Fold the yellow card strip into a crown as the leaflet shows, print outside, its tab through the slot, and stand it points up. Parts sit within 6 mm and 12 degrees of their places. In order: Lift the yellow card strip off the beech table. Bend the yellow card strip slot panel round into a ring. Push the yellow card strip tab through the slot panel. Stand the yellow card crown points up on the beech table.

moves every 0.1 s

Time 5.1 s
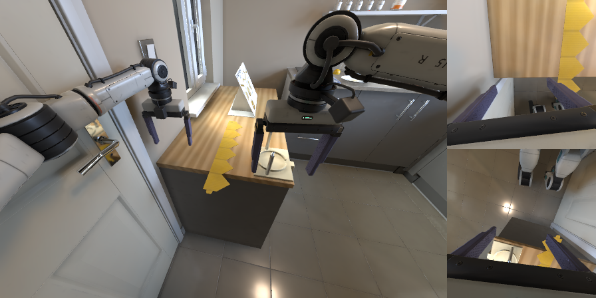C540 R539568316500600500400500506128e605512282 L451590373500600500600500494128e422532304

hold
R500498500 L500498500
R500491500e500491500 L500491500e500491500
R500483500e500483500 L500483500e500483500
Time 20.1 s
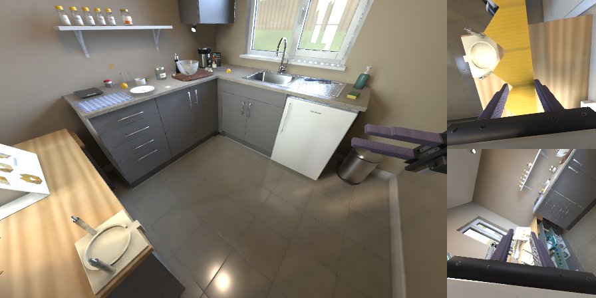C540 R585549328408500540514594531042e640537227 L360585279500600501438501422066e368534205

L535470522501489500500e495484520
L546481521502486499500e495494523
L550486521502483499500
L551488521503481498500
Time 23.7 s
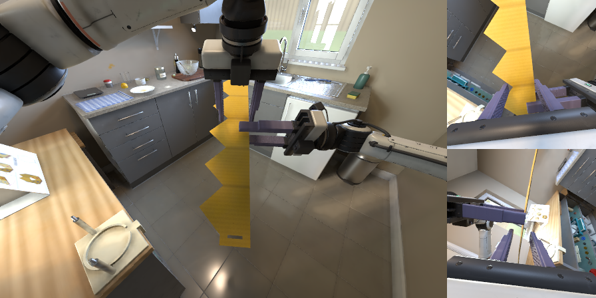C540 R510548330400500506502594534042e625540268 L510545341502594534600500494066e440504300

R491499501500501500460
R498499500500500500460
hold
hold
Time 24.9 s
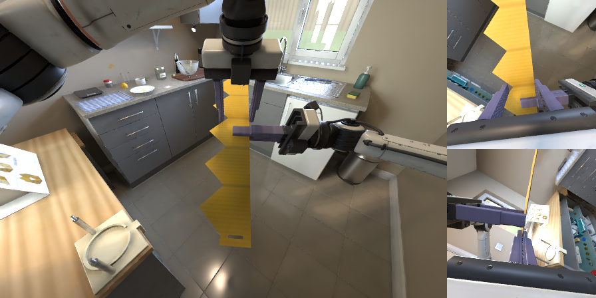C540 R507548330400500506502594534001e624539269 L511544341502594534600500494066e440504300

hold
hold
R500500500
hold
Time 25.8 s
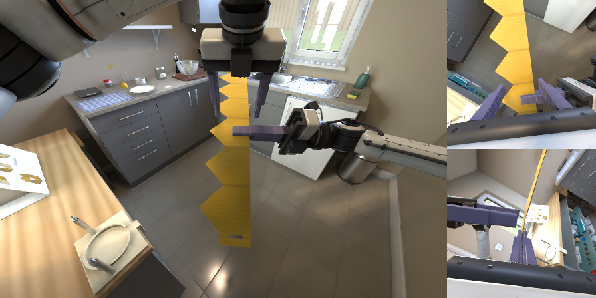C540 R507548330400500506502594534000e623539269 L510539339503593536600499493086e439501299

L493471491517514498500
L489478494524523496500
R500500501 L485487500528530494500
R499499503 L481496507530532492500
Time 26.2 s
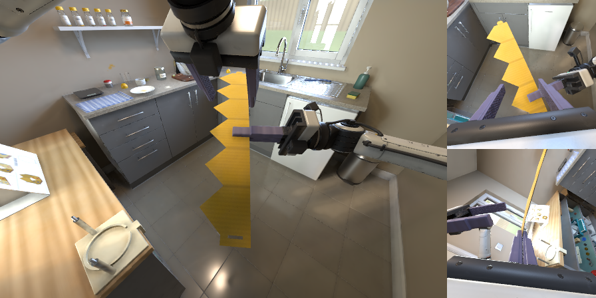C540 R507549330400500506502594534000e623540269 L506530337525575562592501461086e417502295

R499497505499500500500 L479502511531531491460
R500496507498500500500 L478505512532528492460
R501495508497500500500 L478505512533524494460e433555453
R501494510497500500500 L476505508536522499465e446543445
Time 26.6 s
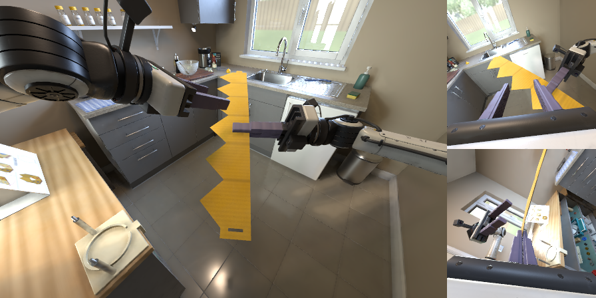C540 R507547333400500506502595531000e622539271 L496531342561536571569521430052e384527280

R501493511497500501500 L474505502540520503500e457534443
R501493511497500501500e496500503 L474505494542518508500e469523446
R501493512497500500500 L476506485543516512500
R501493511498500500500 L478508477542515516500
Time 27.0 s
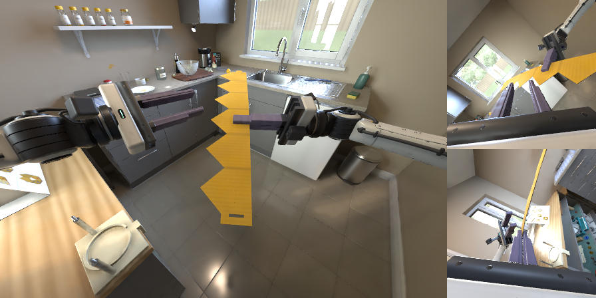C540 R508544337400500506501596527000e620538274 L486533341577504564547564439038e369538256

R501494510498500500500 L479512470540516518500
R501495507498501500500 L485516462539518518500
R500497505 L494521454538521518500
L506522449536526515500
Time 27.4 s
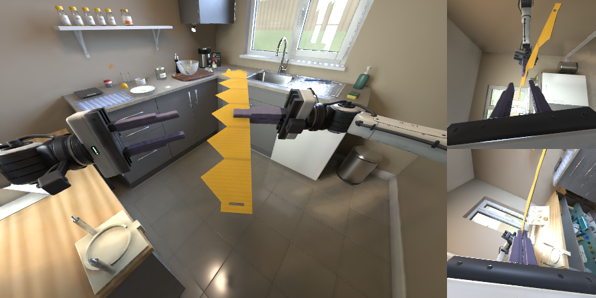C540 R508542341400500506502597524000e618536275 L478541323593495537509599490038e366538242

L517524448532529511500
L529523452524527506500
L539520459515521503500
L547512474507512501500
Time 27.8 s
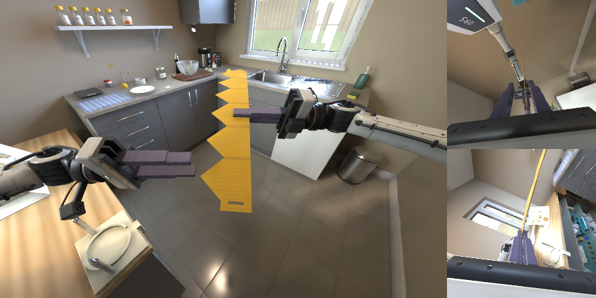C540 R508542341400500506502597525000e618536275 L490552302600500498501596527038e368543252

L549506487
L539502495
L524499499
L511499500
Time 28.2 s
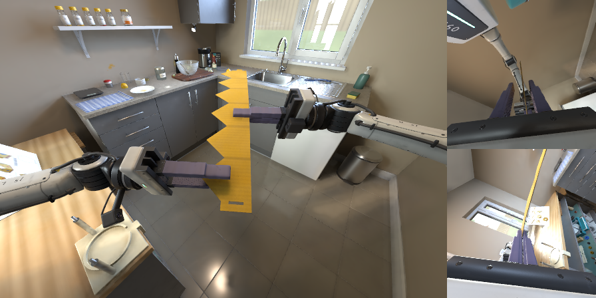C540 R508542341400500506502597525000e618536275 L506553298600500494502596528038e374550264

L503499500500500500500
hold
hold
L500500500500500500462
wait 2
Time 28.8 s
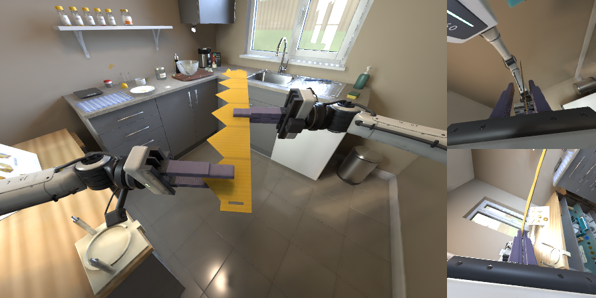C540 R508542341400500506502597525000e618536275 L507553298600500494502596528038e375550265

hold
hold
hold
L500499500499500500500
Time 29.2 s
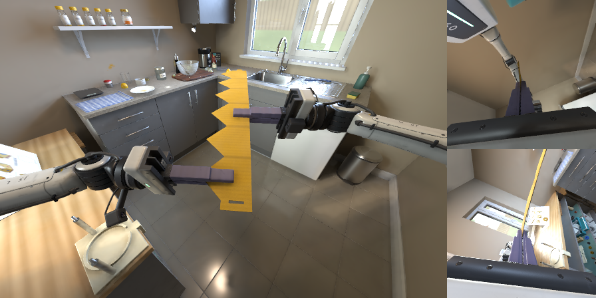C540 R508542341400500506502597525000e618536275 L507553298600500494502596528001e375550265

R500500499 L500494498494500500500
L500488496488500501500
R500501497501500500500 L500478495479500501500
R500501496502500500500 L500471495471500502500
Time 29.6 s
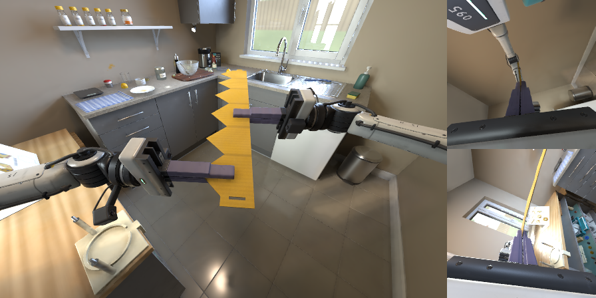C540 R508542341400500507502597525001e619536275 L507548297600500494501600509001e374546265

R500501496503500501500 L500467498468500502500
R499501496503500501500 L500467502468500502500
R499501496502500500500 L500468506468500501500
R500501495502500500500 L500469509467500501500
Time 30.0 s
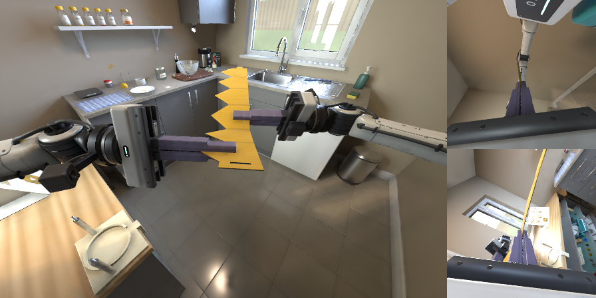C540 R508542339400500506502596529001e620537274 L507533297600500494497592461001e374537266

R500501496502500501500 L501471513467500501500e504478506
R500501496502499501500e501499499 L501473517467500501500e507478509
R500501496503499501500 L501475520468499501500e506483508
R500500496503500501500 L501478522468499501500
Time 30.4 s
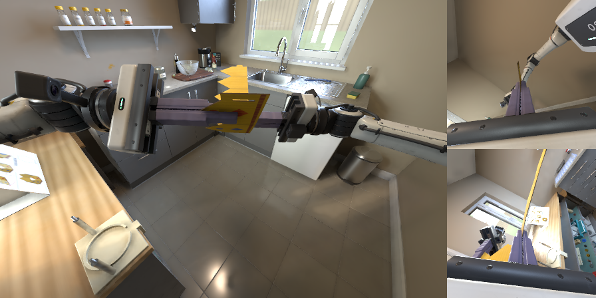C540 R508543337400501506502595532001e620536273 L508521304600500494495562421001e376527269

R500501496502500501500 L501481526467499501500
R501501497502500501500 L502485528467499501500
R501501496503500501500 L502489529468499501500
R500501496 L501492530468499501500
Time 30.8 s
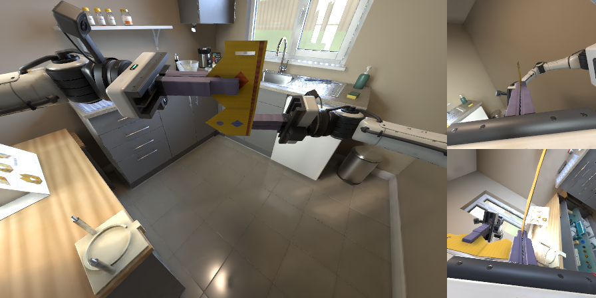C540 R508543335400501506503593536001e621537272 L508515316600501493493516401001e382521275

R500501496502500502500 L501497531467499501500
R500501496503500502500 L501501532467499501500
R501501496503500501500 L501505532468499501500
R501501497503500501500 L501508530470498501500
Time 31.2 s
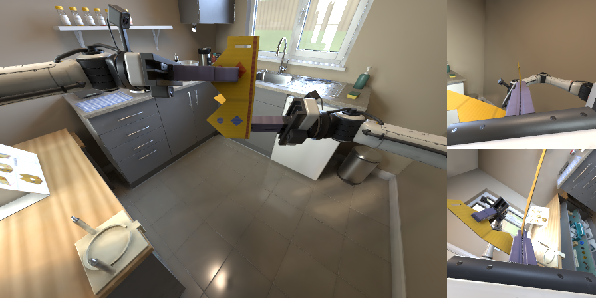C540 R507544333400501506503592539001e622537271 L509515330600500493493466406001e388517282

R501501498 L500508522477498500500
R501500498501501502500 L499505514484499500500
R500498498499501502500 L499500501486499500500
R501497499497501502500 L498495488485498500500
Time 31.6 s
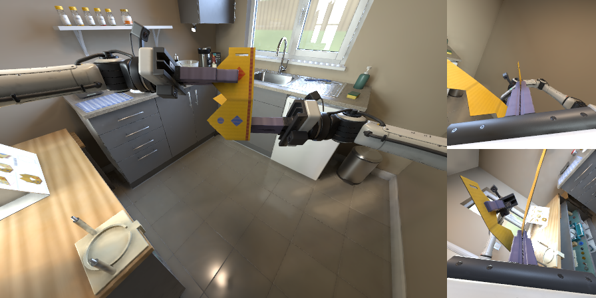C540 R507544332400501505503592539001e622537271 L510518336600500493494440420001e392516285

R501494498494501502500 L497495475478498501500e486489482
R501492497492501503500 L496498466471499501500
R501491497491501503500 L496507463468499501500
R501492498491502502500 L496514464469499501500
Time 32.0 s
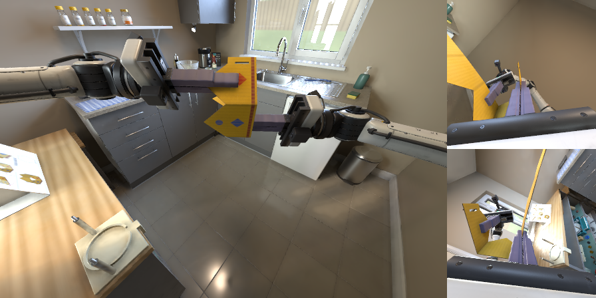C540 R507541331400501505502596528001e623536270 L509518322600500493497413451001e385512277

R501494499493502502500 L497516473476499501500
R502495500495502502500 L498511484485499500500
R502496501495502502500 L499500493496499500500
R502495501493501502500 L499488499507499499500
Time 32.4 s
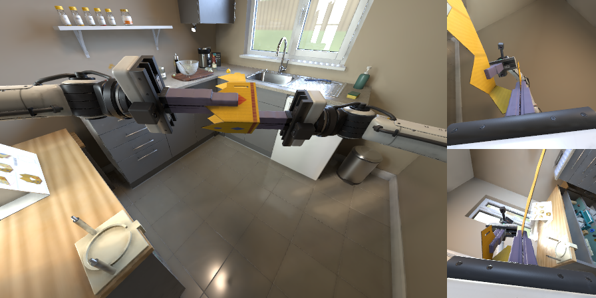C540 R507539329400500505501598519001e624534269 L508522314600500493498404473001e382513273

R502492500489501502500 L499474503517499498500
R502489499486502502500 L499465505523499498500
R502488497483501502500 L499461505527499497500
R501488497483501502500 L499462506528499497500
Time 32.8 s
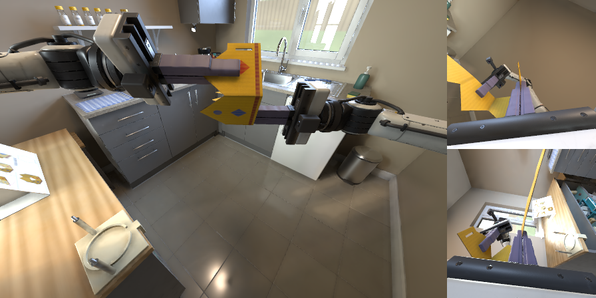C540 R507535328400501505500600498001e624530269 L508508316600500493496417444001e383509273

R501491498487501502500 L499471505522499498500
R502494499491501502500 L499481503514499498500
L499490502507499498500
R501499501499501501500
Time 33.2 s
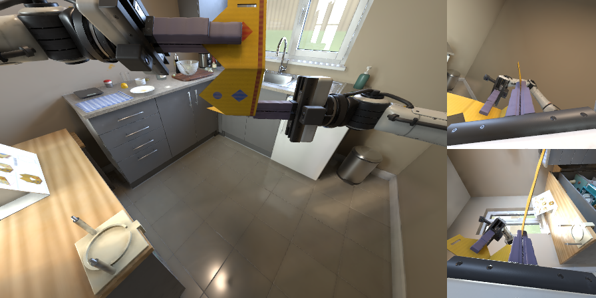C540 R507531327400500505500598483001e624528268 L508500317600500493495433426001e384507273

L499499500501499499500
L499499500
L499499500500499499538
hold
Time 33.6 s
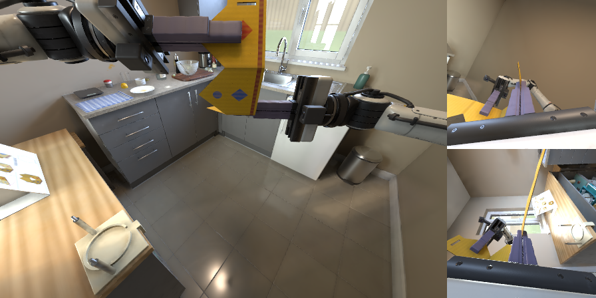C540 R507531327400501505500598482001e624528268 L508499317600500493495433426001e384507273

hold
R501500500
hold
hold
L499501500
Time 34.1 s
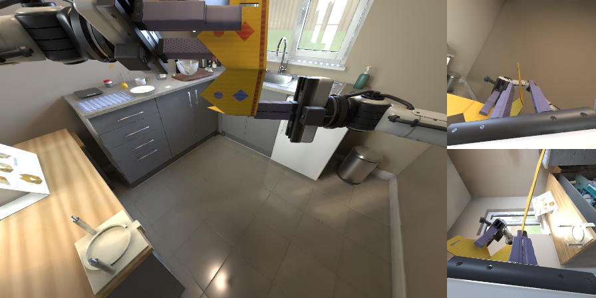C540 R507532328400500506499599483000e625528267 L508499317600499494495433426039e384508273

L491501501
L480501501
L464501503502500500500
L453503507505500500500e483510480
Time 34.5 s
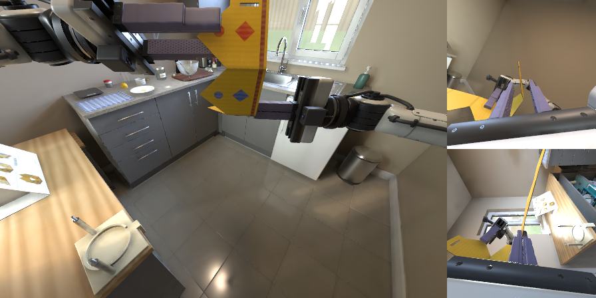C540 R507532328400499506498599483000e625528267 L499500318600499494495434425039e380510268

L458516519517499500500e489513490
L470530531530498499500e497518505
R501501496500499500500 L484538539538497499500e503518514
R502500488500497500500 L494540541544496499500
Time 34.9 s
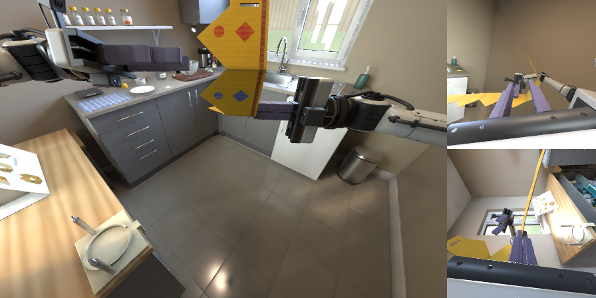C540 R507532327400500506499599483000e625528267 L485511330600500498498469405039e378517268

R504499477500494500500e505495492 L498539539546496500500
R506500470500492500500 L498538538546495500500
R506500467500492500500 L497537537546495501500
R506500467500492500500 L497537537547495502500
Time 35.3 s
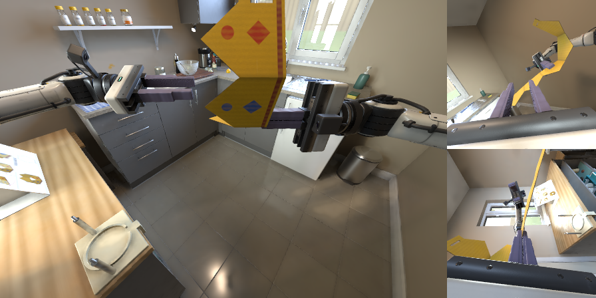C540 R509532315400500495500598483000e628528262 L483528347600500503503538408039e382527278

R505499475500494500500 L497538539546495502500
R503500485500496500500 L500540541545495503500e519522522
R501500493 L511538539540496503500
L525532535533496503500
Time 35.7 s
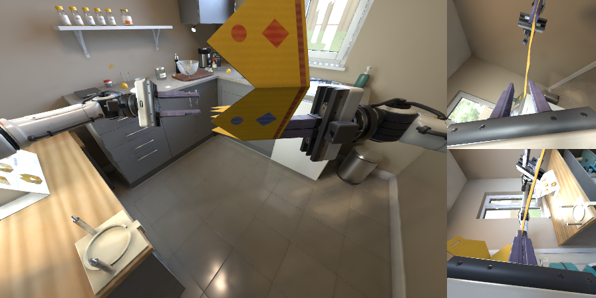C540 R511531307401500489501598483000e630528259 L485545365600499509505588452039e392538288

R500500500500499500500 L540519524519497502500
L549505512507498501500
L540499505
L525498502
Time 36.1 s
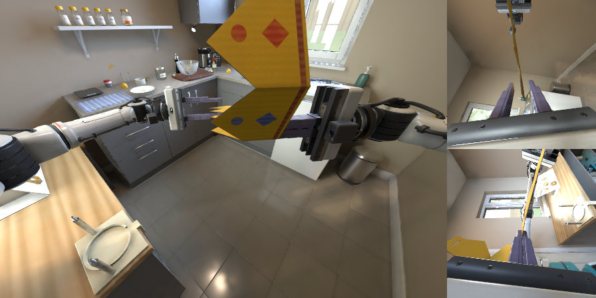C540 R511531307401500488502598483000e629528260 L502550372599500511504595469039e404542296

L511499501
L504499500
hold
L500499500
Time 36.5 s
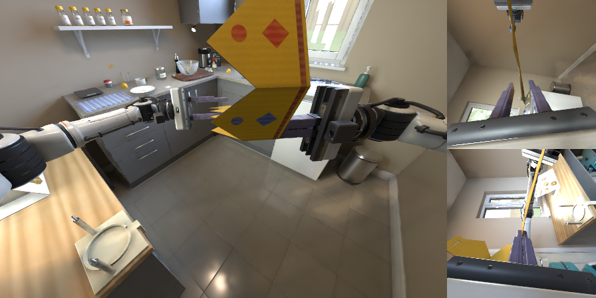C540 R511531307401500488502598483000e629528260 L505550372599500512504595469039e405542297

L500499500500500500461
hold
L500500500
hold
hold
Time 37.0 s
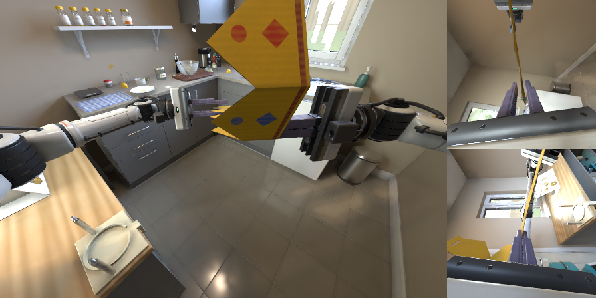C540 R511531307401500488502598483000e630528260 L505550372599500512504595469011e405542297

hold
hold
R500500500
L500499500
L500494502505500500500
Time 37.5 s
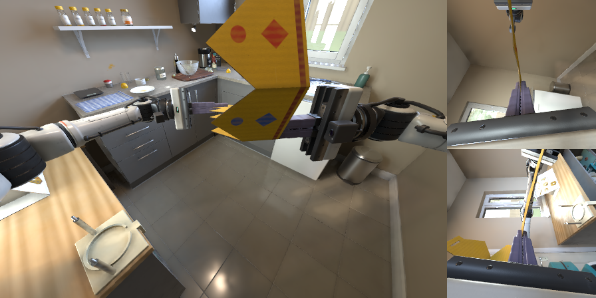C540 R511532307401500488502598483001e629528260 L505550372599500512504595469001e405542297

L499486504511500501500
L499473505520500502500
L499462505528500503500
L500452502533500503500
